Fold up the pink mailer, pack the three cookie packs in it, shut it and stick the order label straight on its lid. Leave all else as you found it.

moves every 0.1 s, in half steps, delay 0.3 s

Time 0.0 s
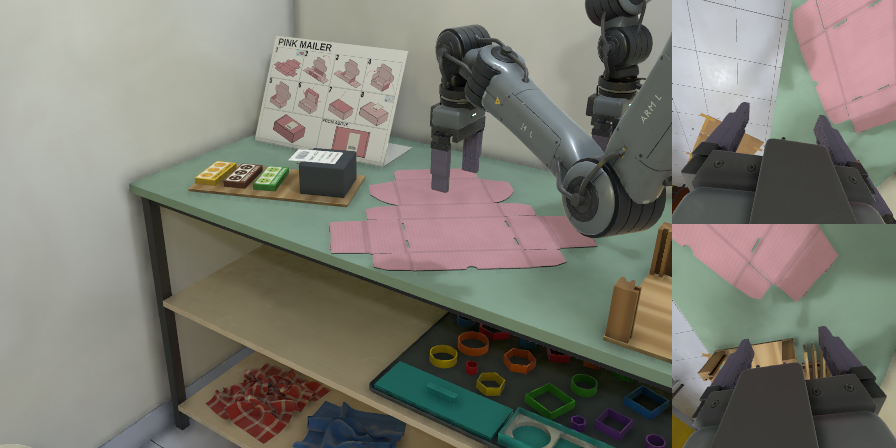C526 R624622562500600500561500579094e679530604 L548616530500600500561500579094e583588451

hold
R500494500 L500494500
R500480500e500482500 L500480500e500482500
R500464500e500464500 L500464500e500464500
R499454502e500456500 L499454502e500456500
R500452500e500456500 L500452500e499458502
R501456498e500458500 L500456500e499460502
R500468500e498464499 L500468500e501462498
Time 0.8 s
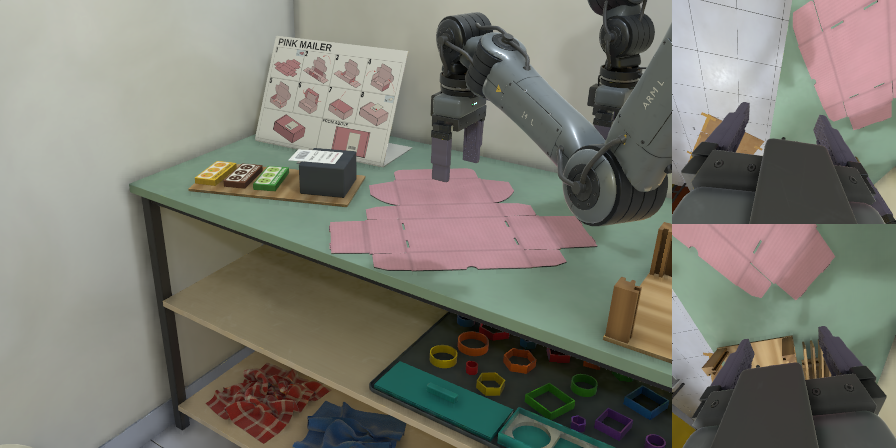C526 R624616562500600500561500579094e679525604 L548610530500600500561500579094e583584451

Re498478499 Le502474497
hold
R501500498
L500498500
hold
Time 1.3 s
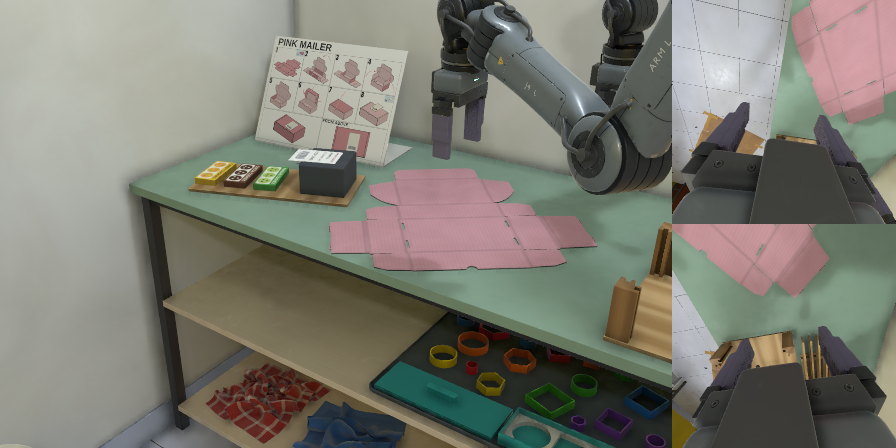C526 R624608562500600500561500579094e679515604 L548602530500600500561500579094e583574451

hold
B502502495
B506506487
B511511476
B516515466
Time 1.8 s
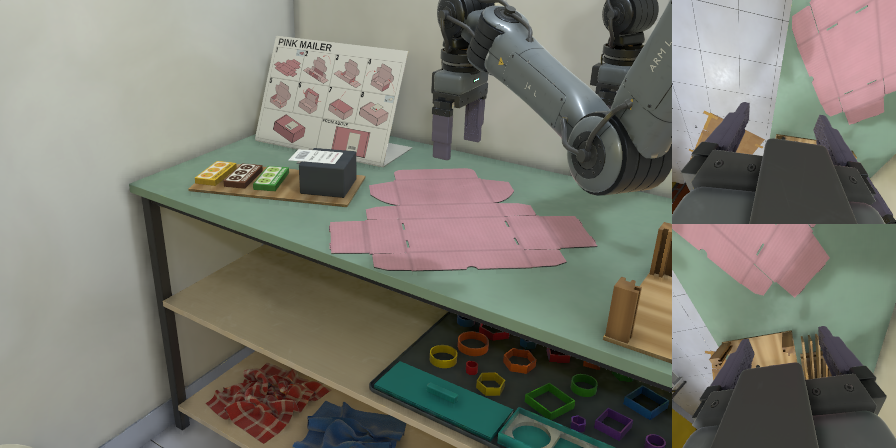C526 R624608562500600500561500579094e679515604 L548601530500600500561500579094e583574451

B521519456
B525523448
B529526441
B532528434
B535530429
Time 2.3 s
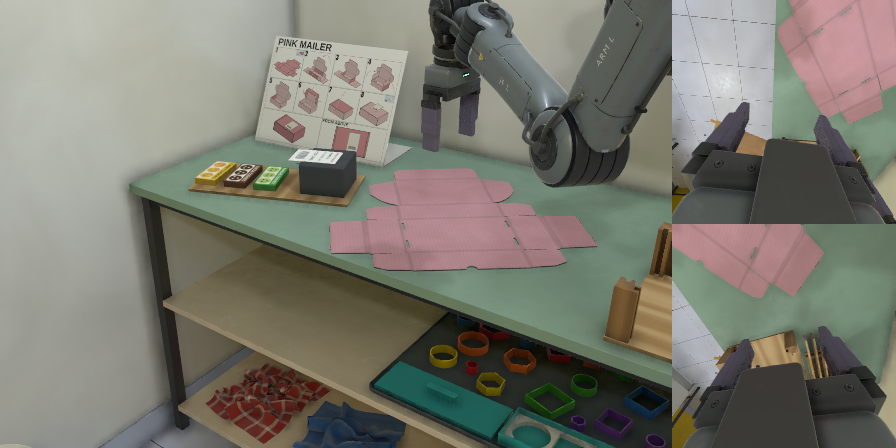C526 R625608563500600500570500571094e683515599 L546602540500600500570500571094e572574457

B537532425
B538532423
B538532422
B538533422
B537532423
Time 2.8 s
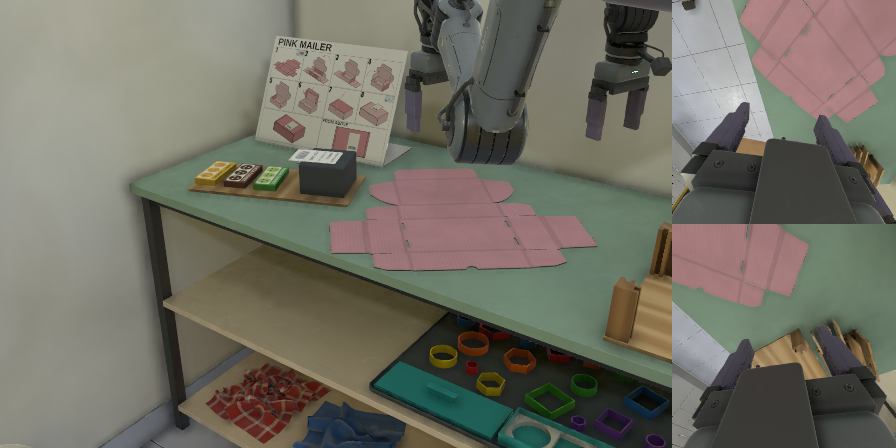C526 R626608565500600500587500550094e692515585 L544601564500600500587500550094e548574476

B535531426
B533529431
B530527437
B527524444
B523521452
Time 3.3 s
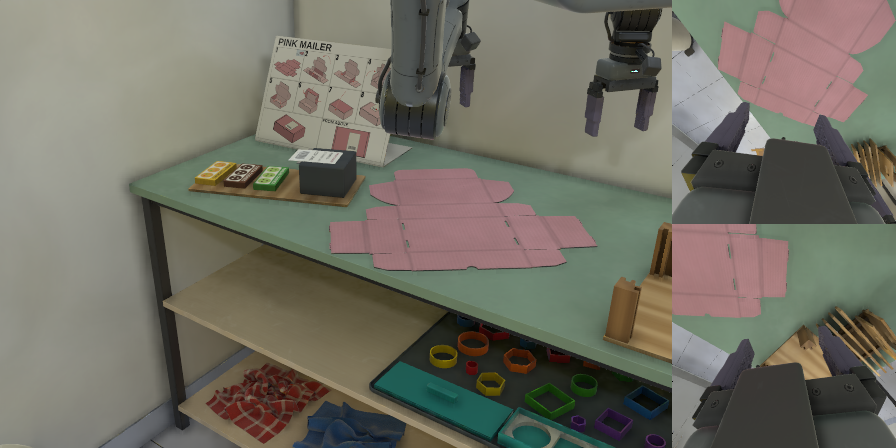C526 R629608567500600500597500523094e697515566 L550601590500600500597500523094e528574504

B519517461
B514513470
B509509480
B504504490
hold
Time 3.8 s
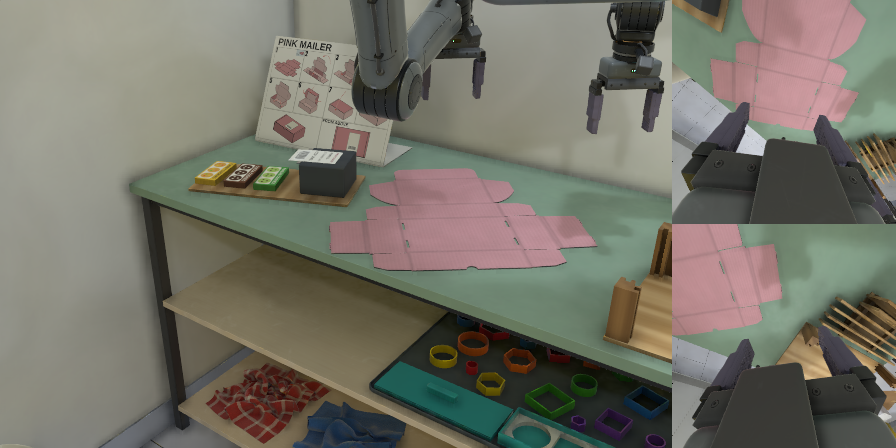C526 R630608568500600500600500504094e698515553 L557601605500600500600500504094e519574527

hold
hold
hold
hold
R491524496500500500460 L477526474500500500460
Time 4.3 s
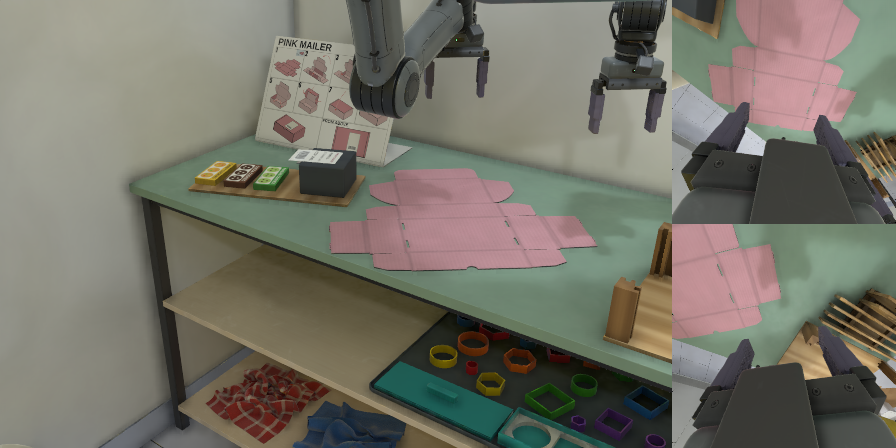C526 R631608568500600500600500501094e698515551 L559601607500600500600500502094e518574531

R481548492500500500460 L451552448500500500460
R474560484500500500460 L436564435500500500460
R476558488 L441562438
R480556491 L444562441500500500460
R478556489500500500460 L442560439499500502460
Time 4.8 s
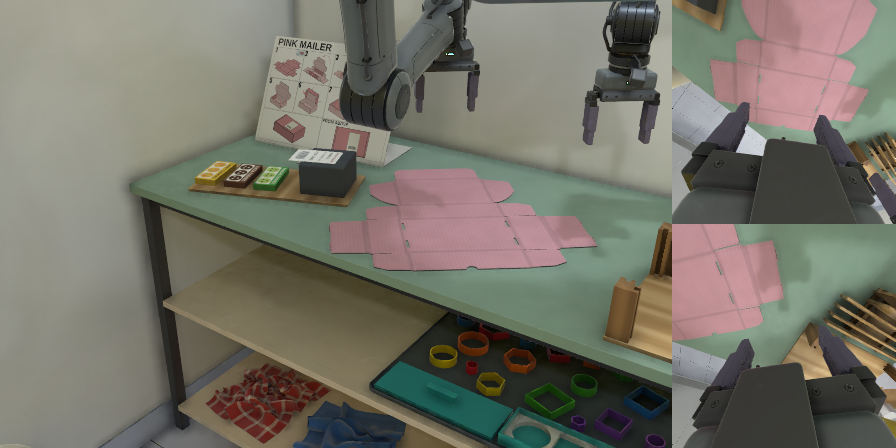C526 R628615566500600500600500502094e696519552 L552609600500600500600500502094e514577524

R478556489500500500460 L444560438499500502460
R478556489502498501460e478528507 L442562439500500500460
R478556489502500501460 L442562439500500500469
R478554489500500500500 L442560439
R477554491 L442560439
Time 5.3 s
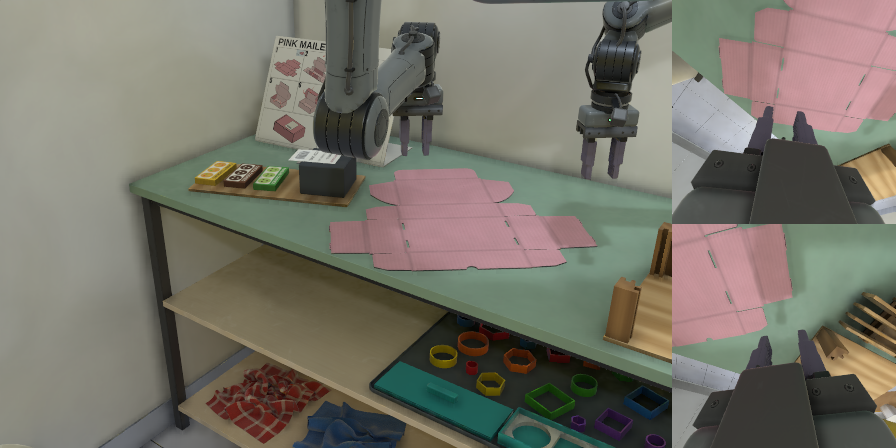C526 R622631564500600500600500502033e689529554 L536626583500600500600500502024e504580502

R478556489 L442562439
R481558489 L442562439
R481556492 L444562441
R488558496e477526498 L459574454
R494556498e480522498 L475578470
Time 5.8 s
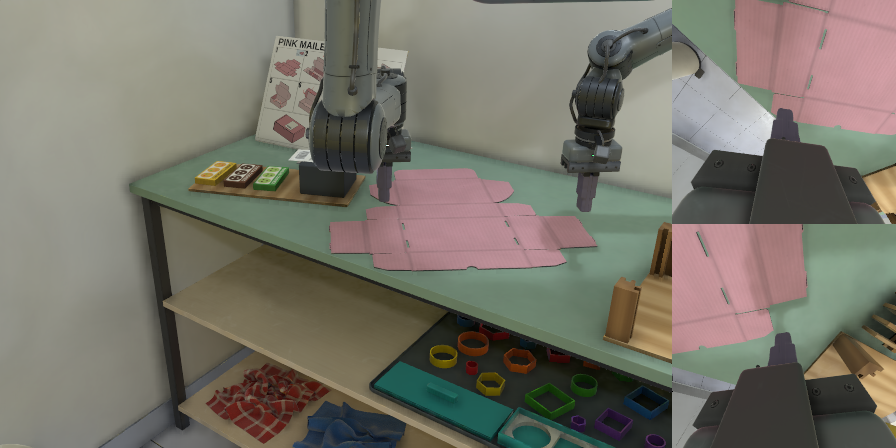C526 R616646561501600500600499502000e682538555 L519643567500600500600500502000e503578480

R500534500e490512497 L489550487
R500510500 L495516497
hold
L502500501500498500500
R500504500 L503504500
